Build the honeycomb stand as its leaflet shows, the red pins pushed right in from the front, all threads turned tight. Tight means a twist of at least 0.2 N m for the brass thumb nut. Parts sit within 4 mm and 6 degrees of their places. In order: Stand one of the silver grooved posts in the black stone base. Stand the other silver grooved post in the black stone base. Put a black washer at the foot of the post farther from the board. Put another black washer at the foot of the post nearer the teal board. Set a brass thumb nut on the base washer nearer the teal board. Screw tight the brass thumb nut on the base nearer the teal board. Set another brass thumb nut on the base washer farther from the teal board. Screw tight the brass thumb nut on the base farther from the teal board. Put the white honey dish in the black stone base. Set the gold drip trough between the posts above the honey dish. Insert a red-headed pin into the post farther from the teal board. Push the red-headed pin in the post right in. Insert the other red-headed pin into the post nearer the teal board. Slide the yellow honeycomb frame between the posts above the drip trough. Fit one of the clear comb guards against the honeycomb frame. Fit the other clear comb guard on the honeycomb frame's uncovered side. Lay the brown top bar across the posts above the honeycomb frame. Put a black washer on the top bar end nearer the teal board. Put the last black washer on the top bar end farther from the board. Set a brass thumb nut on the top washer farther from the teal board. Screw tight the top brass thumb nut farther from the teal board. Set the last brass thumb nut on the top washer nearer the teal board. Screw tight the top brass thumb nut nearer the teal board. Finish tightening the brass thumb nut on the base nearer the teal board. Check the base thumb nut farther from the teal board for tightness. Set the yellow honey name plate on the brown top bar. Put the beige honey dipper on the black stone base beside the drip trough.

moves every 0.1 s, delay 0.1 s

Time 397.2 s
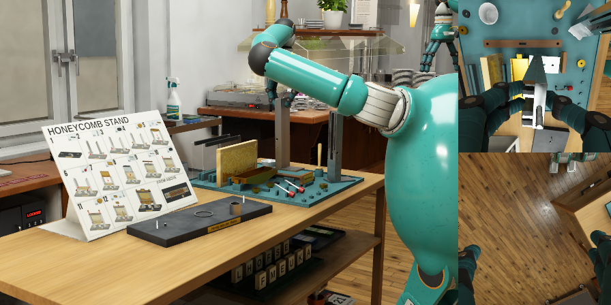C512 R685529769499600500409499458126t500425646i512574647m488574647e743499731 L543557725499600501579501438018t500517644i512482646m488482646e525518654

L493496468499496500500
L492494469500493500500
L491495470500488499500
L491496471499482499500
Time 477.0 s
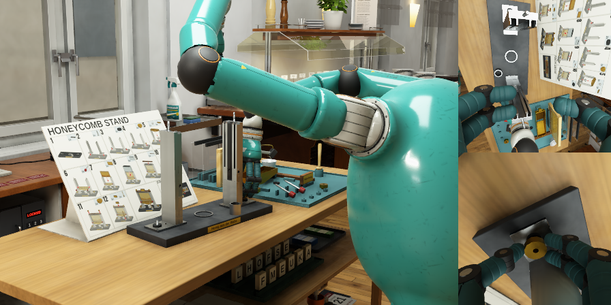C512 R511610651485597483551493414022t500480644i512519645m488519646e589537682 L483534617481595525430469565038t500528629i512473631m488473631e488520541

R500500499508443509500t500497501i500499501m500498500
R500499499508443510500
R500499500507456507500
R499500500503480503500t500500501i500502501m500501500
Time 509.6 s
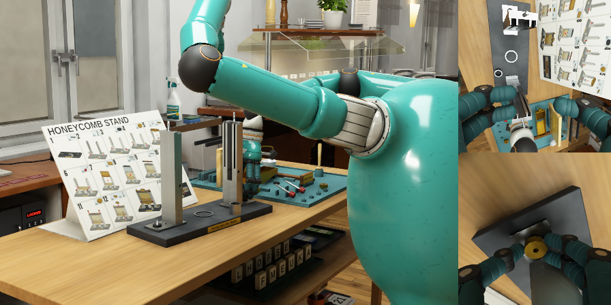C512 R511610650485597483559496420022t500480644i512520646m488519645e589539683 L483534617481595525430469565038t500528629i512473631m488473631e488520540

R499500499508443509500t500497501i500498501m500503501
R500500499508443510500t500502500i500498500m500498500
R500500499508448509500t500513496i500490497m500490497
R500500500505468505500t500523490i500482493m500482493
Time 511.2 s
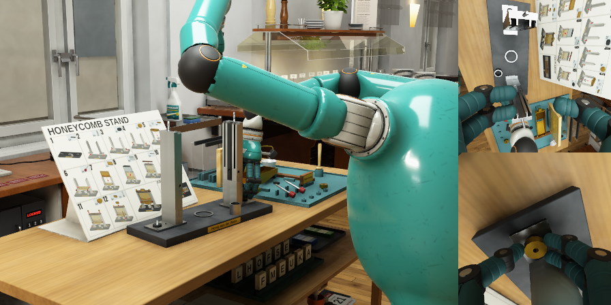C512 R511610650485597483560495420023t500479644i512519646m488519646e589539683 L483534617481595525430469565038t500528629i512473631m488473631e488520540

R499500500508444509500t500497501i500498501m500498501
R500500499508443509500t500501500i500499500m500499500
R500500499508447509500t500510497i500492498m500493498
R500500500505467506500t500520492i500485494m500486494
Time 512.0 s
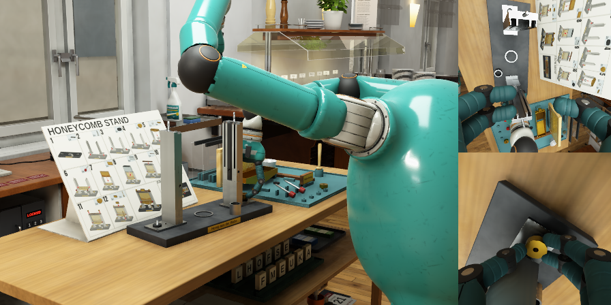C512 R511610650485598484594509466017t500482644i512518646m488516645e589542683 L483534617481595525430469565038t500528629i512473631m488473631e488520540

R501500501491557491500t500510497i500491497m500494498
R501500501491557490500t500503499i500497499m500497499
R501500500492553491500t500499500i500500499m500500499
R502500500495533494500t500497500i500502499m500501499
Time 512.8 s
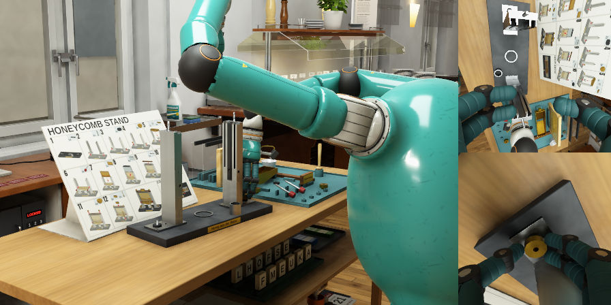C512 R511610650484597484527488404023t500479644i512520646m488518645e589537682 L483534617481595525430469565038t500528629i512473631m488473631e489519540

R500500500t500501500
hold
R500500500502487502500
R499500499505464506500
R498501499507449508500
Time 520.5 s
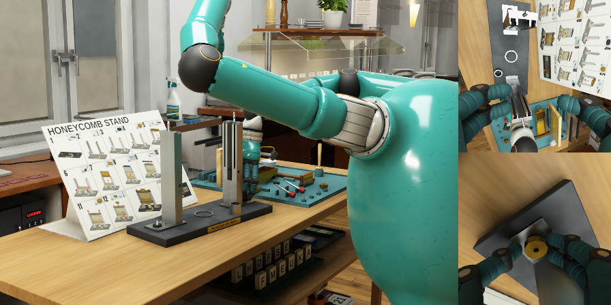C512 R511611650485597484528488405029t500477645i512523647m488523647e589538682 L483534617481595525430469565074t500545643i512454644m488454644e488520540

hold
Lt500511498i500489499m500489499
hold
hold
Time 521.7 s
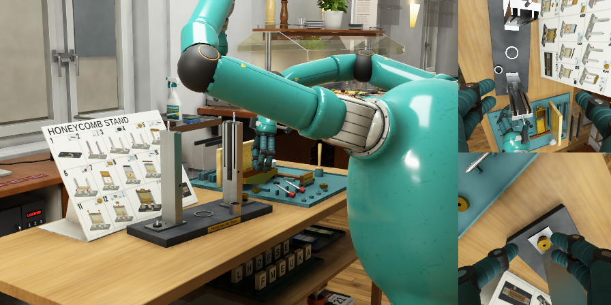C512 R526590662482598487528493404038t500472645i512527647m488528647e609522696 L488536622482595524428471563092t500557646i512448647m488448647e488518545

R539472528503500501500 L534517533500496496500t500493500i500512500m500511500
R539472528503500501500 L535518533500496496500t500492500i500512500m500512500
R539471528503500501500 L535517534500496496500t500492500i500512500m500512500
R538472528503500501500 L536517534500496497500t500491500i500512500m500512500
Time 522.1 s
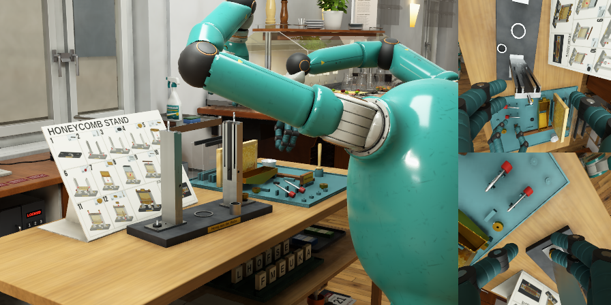C512 R544577675479597492528498404038t500472645i512527647m488527647e629515703 L503544636486596522423475559069t500548646i512462647m488461647e487519561

R539472528503500501500e546487505 L535519534500495497500t500491500i500512500m500512500
R539472527503500501500e546488502 L534520533500495496500t500490500i500505500m500505500
R538472527503500501500 L534522532500496496500t500488500i500505500m500506500
R538472528504500501500 L533524532500496496500t500488500
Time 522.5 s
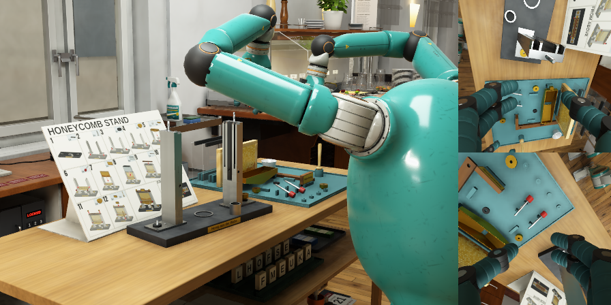C512 R561565687477597497528504404038t500472645i512527647m488527647e650510704 L519553651489597521418479553047t500538646i512473647m488472647e490520579

R539472528504500501500 L532526531499496496500t500498500i500502500m500502500
R539472527503500501500 L531527531499496496500t500497499i500505499m500505499e513507535
R539472527503500502500 L531529531500496497500t500496500i500501500m500501500
R539472528503500501500 L531528530500495497500t500496499i500502499m500502499
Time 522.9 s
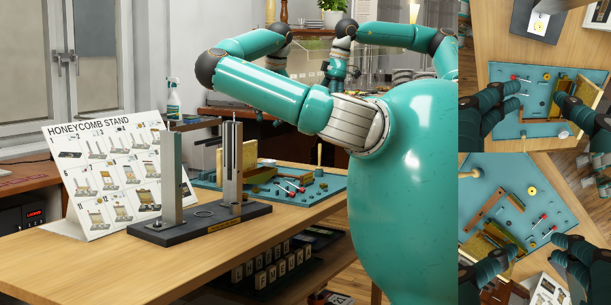C512 R578552699474596502528510404038t500472645i512527647m488527647e668510702 L533565665493598519414485548037t500531645i512477646m488476647e496524596

R538471528503500501500e533498489 L532528530499495496500t500493499i500503499m500503499
R538472527503500501500e530499489 L531529530499496496500t500499500i500499500m500499500
R537473526503501501500 L531529530500496497500t500497500i500501500m500502500
R534476525503501501500 L531529530500496497500t500500501i500497501m500498501
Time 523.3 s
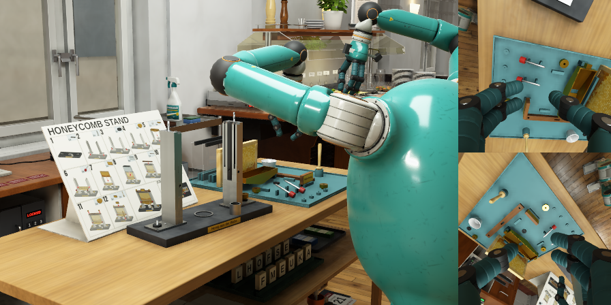C512 R595539712471596507527515405038t500472645i512527647m488527647e682511698 L547577678497599517410490542030t500525645i512478646m488478646e505530611

R527481520503500501500 L531529530500496496500
R519487513 L531528531500495496500
R509493506501500500500 L531528530499495497500i500499500
R502498502 L531528530499496497500
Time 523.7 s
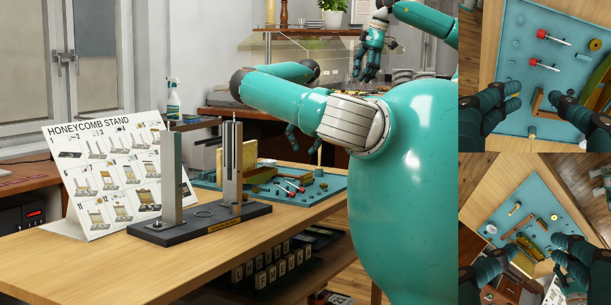C512 R606532719470595510527518405038t500472645i512527647m488527647e687512696 L561590692501599516407495536031t500525646i512476647m488477647e519537623

L530528529500496496500
L526527525500496497500
L516524516
L507520507501499499500
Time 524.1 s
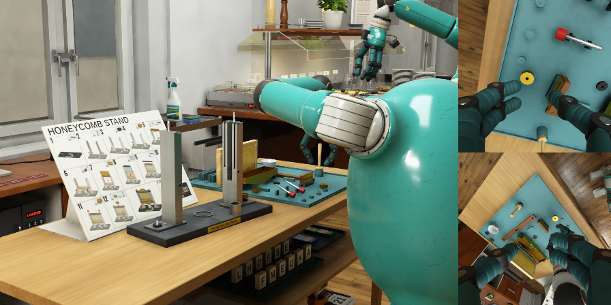C512 R606532720470595510527519405038t500472645i512527647m488527647e687512696 L574603703504599514405500530032t500525646i512476646m488477647e532544631

L501511501
hold
L499500500
hold
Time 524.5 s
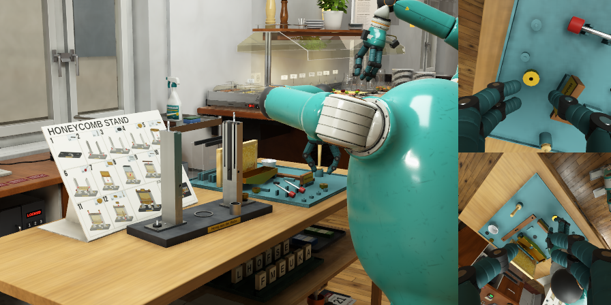C512 R606532720470595510527519405038t500472645i512527647m488527647e687512696 L574607704505599515405500530032t500525646i512476646m488477647e532546631

hold
hold
L502507500
L503515500
L503521500
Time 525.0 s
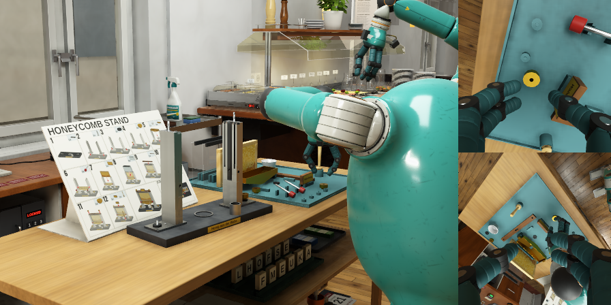C512 R606532720470595510527519405038t500472645i512527647m488527647e687512696 L575610704505599515405500530032t500525646i512476646m488477647e533548631

L502522501
L501519501
L500514500
L500508500
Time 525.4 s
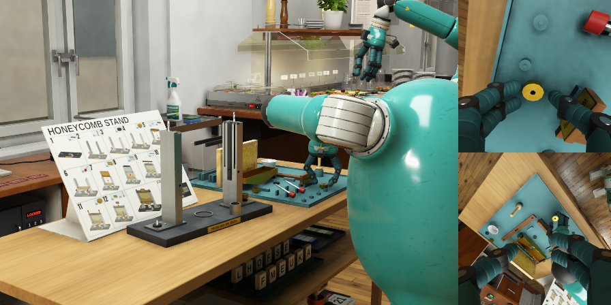C512 R606532720470595510527519405038t500472645i512527647m488527647e687512696 L576618704505599515405500530032t500525646i512476646m488477647e533552632

hold
L500500500
hold
Lt500495500i500504500m500505500
Lt500494500i500505500
Lt500494500m500505500
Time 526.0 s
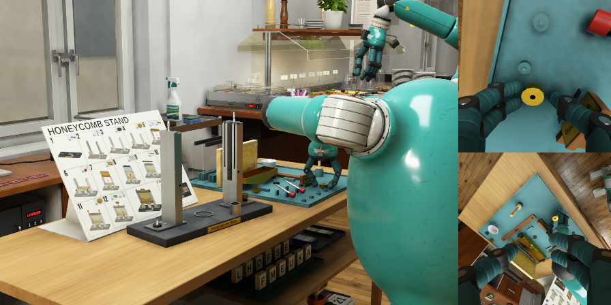C512 R606532720470595510527519405038t500472645i512527647m488527647e687512696 L576619704505599515405500530026t500522646i512478646m488479647e534553632

Lt500494500i500505500m500506500
Li500505500
Lt500499500i500501500m500501500
Lt500490495i500507497m500507497
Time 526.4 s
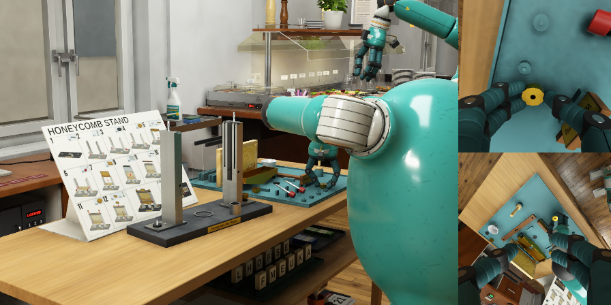C512 R606532720470595510527519405038t500472645i512527647m488527647e687512696 L576619704505599515405500530019t500518646i512481647m488483647e534553632

Lt500482491i500513494m500513494
Lt500481491i500514494m500514494
Lt500483493
Lt500481492i500515495m500515494
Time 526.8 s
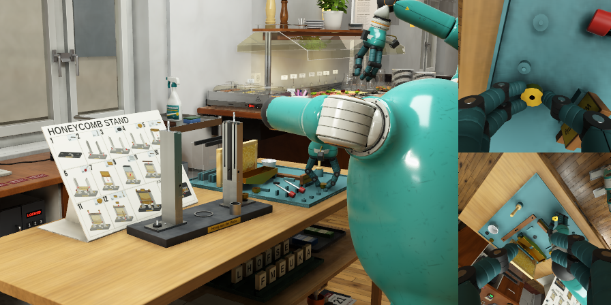C512 R606532720470595510527518405038t500472645i512527647m488527647e687512696 L576619704505599515405500530016t500516645i512482646m488484646e534553632

Lm500516494
hold
L500498499
L499488498t500482492m500515494
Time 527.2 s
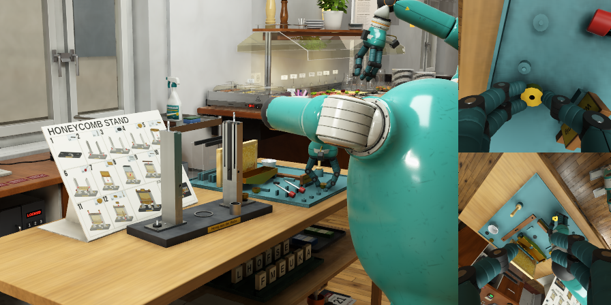C512 R606532720470595510527519405038t500472645i512527647m488527647e687512696 L576619704505599515405500530015t500516645i512482646m488484646e534553632

L497477496500501501500
L488470485500502501500t500483493i500514495m500514495
L478468472500502500500
L473468466500503499500
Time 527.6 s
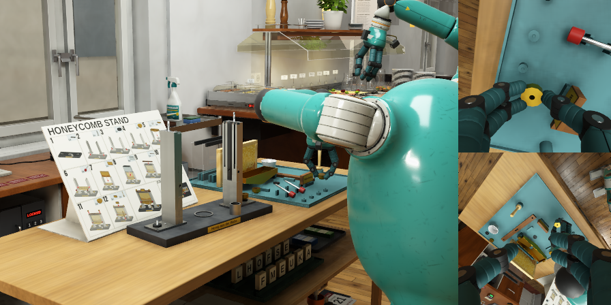C512 R606532720470595510527518405038t500472645i512527647m488527647e687512696 L572608699504599515405499532015t500516645i512482646m488484646e529548630

L472469464499503500500
L472469464499503500500
L473469463499503500500
L472469463499503500500t500484493i500513495m500513495
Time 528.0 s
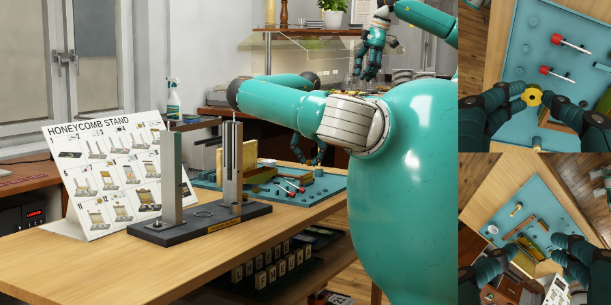C512 R606532720470595510527518405038t500472645i512527647m488527647e687512696 L560594684505599515407500536015t500516645i512482646m488484646e511540618

L472469464499503500500
L472469464499503500500
L472468464499503500500
L472468464499503500500
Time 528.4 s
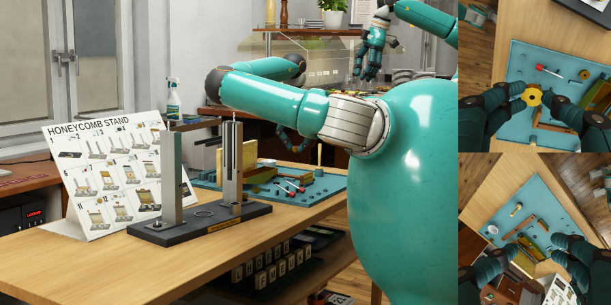C512 R606532720470595510527518405038t500472645i512527647m488527647e687512696 L548581668506599515408500540016t500516645i512482646m488484646e498533603

L473469464499503500500
L473469464500503500500
L472469465500503500500
L472469465499503500500
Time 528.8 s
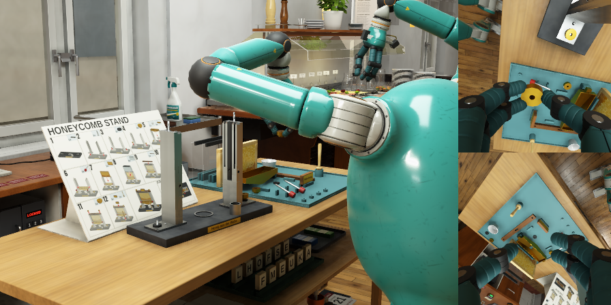C512 R606532720470595510527518405038t500472645i512527647m488527647e687512696 L535567652507599515410500544016t500516645i512482646m488484646e490527586

L473469464499503500500
L473469464499503500500
L472470465499503500500
L469474465499503500500
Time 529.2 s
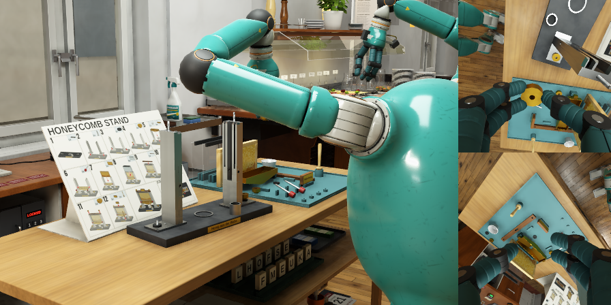C512 R606532720470595510527518405038t500472645i512527647m488527647e687512696 L521551634508599514412500548016t500516645i512482646m488484646e486522564

L465478466500503501500
L460485468500503501500
L456492469499503500500
L454497471499503500500
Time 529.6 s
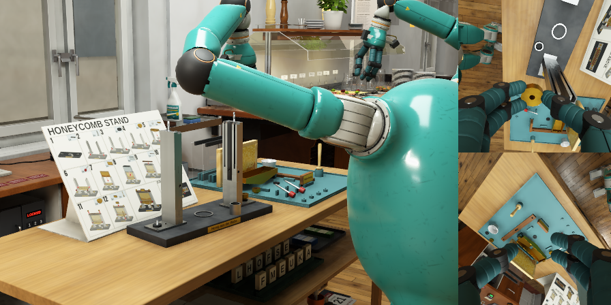C512 R606532720470595510527519405038t500472645i512527647m488527647e687512696 L504544619508599513415500552016t500516645i512482646m488484646e486522547

L453499472500503500500
L453499473500503500500
L453500473500503501500
L453500473500503501500
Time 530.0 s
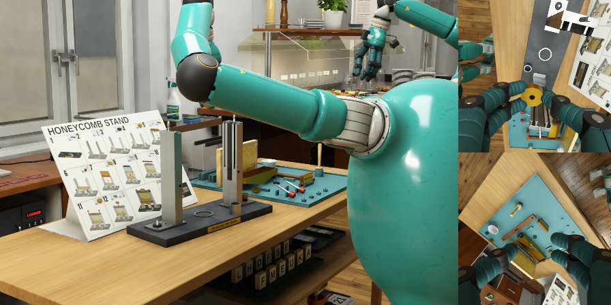C512 R606532720470595510527519405038t500472645i512527647m488527647e687512696 L483544607509599513417500556016t500516645i512482646m488484646e488524535

L453501473500503500500e503500486
L454506473500503500500e504499489
L458513475500504501500
L468529482500504501500
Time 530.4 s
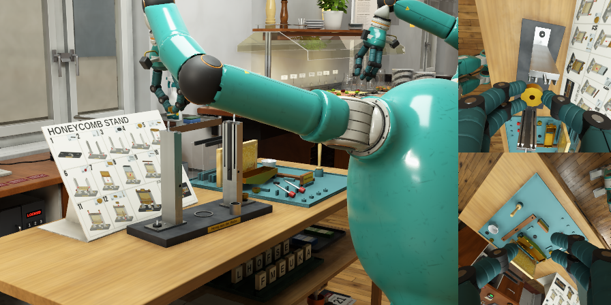C512 R606532720470595510527518405038t500472645i512527647m488527647e687512696 L465546596510599513420501559016t500516645i512482646m488484646e489524531

L480543490500504501500
L491551496499503501500
L498553499500503501500
L500554500500503500500
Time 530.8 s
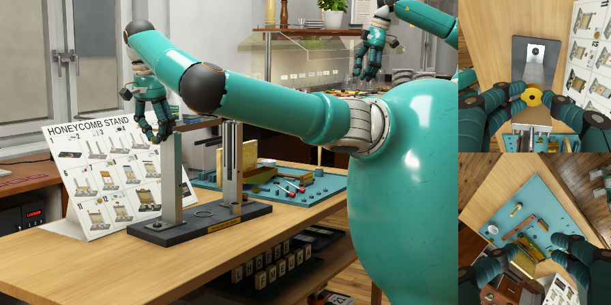C512 R606532720470595510527519405038t500472645i512527647m488527647e687512696 L458568592510599512424500565016t500516645i512482646m488484646e491529523

L500554501500502500500
L500553501500502500500
L500549500500502500500
L500538500501502500500
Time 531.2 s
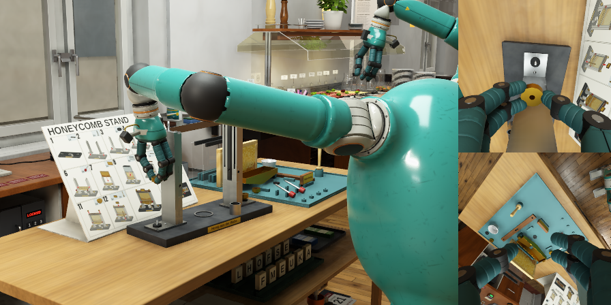C512 R606532720470595510527519405038t500472645i512527647m488527647e687512696 L458589592511599511426501567016t500516645i512482646m488484646e491531521

L500525501
L500513500
hold
hold
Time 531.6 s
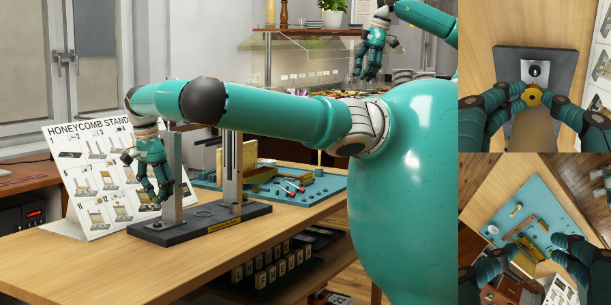C512 R606532720470595510527519405038t500472645i512527647m488527647e687512696 L458599592511599512427500568016t500516645i512482646m488484646e491534521

hold
L499510501
L499520502
L499521501
L499517501
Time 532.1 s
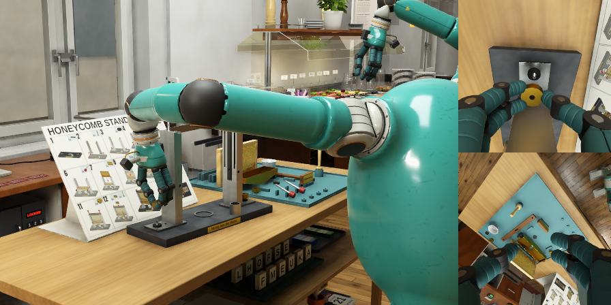C512 R606532720470595510527518405038t500472645i512527647m488527647e687512696 L457604592511599512427500568016t500516645i512482646m488484646e490536522

L499514500
L500511500
L500507500
L500506500
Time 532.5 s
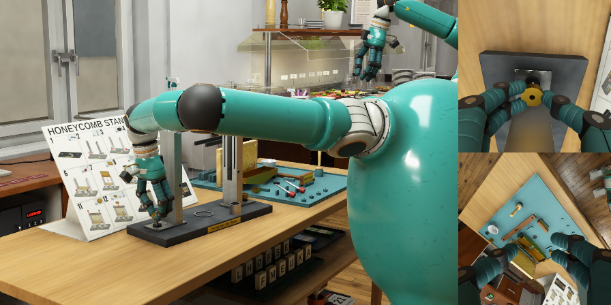C512 R606532720470595510527519405038t500472645i512527647m488527647e687512696 L457610592511599512427500568016t500516645i512482646m488484646e490537522

L500504500
hold
hold
L500500499505521501500t500488496i500510497m500510497
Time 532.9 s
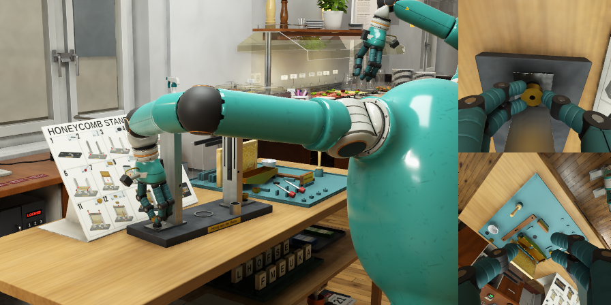C512 R606532720470595510527519405038t500472645i512527647m488527647e687512696 L457611592511599512427500568016t500516645i512483646m488484646e489538522

L499500498511542502500t500496499i500503499m500503499
L499500498511549504500t500501500i500499500m500499500e501499498
L500500499508546506500t500501499i500497500m500497500
L500500500505528505500t500502499i500496500m500496500
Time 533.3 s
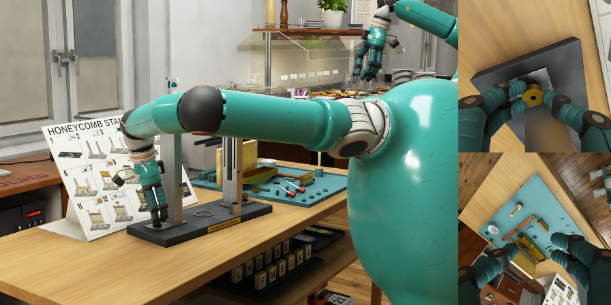C512 R606532720470595510527519405038t500472645i512527647m488527647e687512696 L457611592515597516477487596019t500519646i512482646m488483646e490538522

L499501500502510502500t500502499i500496500m500496500
Lt500502500i500498500
L500500500t500502500
L501500500499495499500t500502500m500499500
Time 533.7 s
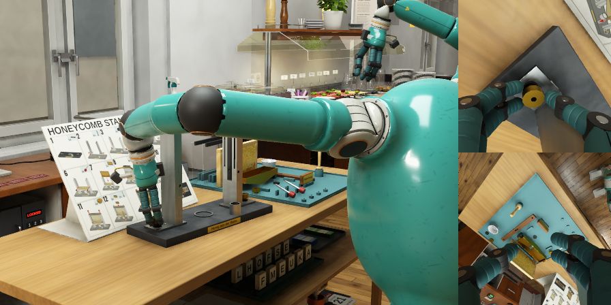C512 R606532720470595510527518405038t500472645i512527647m488527647e687512696 L457612592515597517494484599025t500521645i512479646m488479647e490538521

L500500500496476496500t500502500m500499500
L500500500493455492500i500499501
L500500500491445490500t500501500
L499500499491443490500t500496500i500503501m500504500
